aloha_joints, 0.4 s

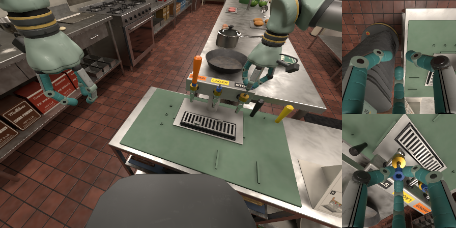R joints 116 44 -108 87 -109 112 99, 534 -298 1067, 0 0 -100, 10 100 0, 16, tips 0 -16 146, 13 8 146, -14 7 146. L joints 120 49 -87 117 -107 130 35, 375 229 1146, 0 0 -100, 98 17 0, 28, tips 0 22 147, 19 -11 146, -19 -11 146. Torso joints 349. Base. Head 0 48. Camera 105 0 1381, 67 0 -75, 0 -100 0
[2.097, 0.863, -1.511, 2.049, -1.872, 2.277, 0.610, 0.19, 0.000, 0.022, 0.147, 0.019, -0.011, 0.146, -0.019, -0.011, 0.146, 2.026, 0.775, -1.887, 1.512, -1.895, 1.955, 1.719, 0.11, 0.000, -0.016, 0.146, 0.013, 0.008, 0.146, -0.014, 0.007, 0.146, 0.349, 0.000, 0.000, 0.000, 0.001, 0.836]

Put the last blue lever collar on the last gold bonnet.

[2.097, 0.863, -1.511, 2.049, -1.872, 2.277, 0.610, 0.19, 0.000, 0.022, 0.147, 0.018, -0.010, 0.146, -0.019, -0.011, 0.146, 2.001, 0.783, -1.882, 1.527, -1.902, 1.931, 1.738, 0.01, 0.000, -0.010, 0.143, 0.005, 0.003, 0.141, -0.005, 0.002, 0.141, 0.349, 0.000, 0.000, 0.000, 0.001, 0.836]
